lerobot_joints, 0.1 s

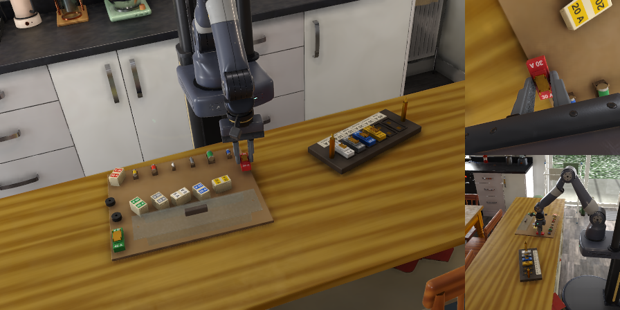R joints 7 43 93 0 44 4, 495 -51 44, 0 -1 -100, -18 -98 1, 25. Torso joints 548. Base. Camera 1523 -341 823, -79 20 -58, 30 95 -9
{"j1.pos": 6.6, "j2.pos": 42.8, "j3.pos": 93.2, "j4.pos": -0.4, "j5.pos": 44.0, "j6.pos": 4.1, "grip.pos": 23, "t1.pos": 547.8, "forward.pos": 0.0, "left.pos": 0.0, "turn_left.pos": 0.0}

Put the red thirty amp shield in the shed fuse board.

{"j1.pos": 2.2, "j2.pos": 40.5, "j3.pos": 93.0, "j4.pos": -0.4, "j5.pos": 46.6, "j6.pos": 8.0, "grip.pos": 0, "t1.pos": 547.8, "forward.pos": 0.0, "left.pos": 0.0, "turn_left.pos": 0.0}
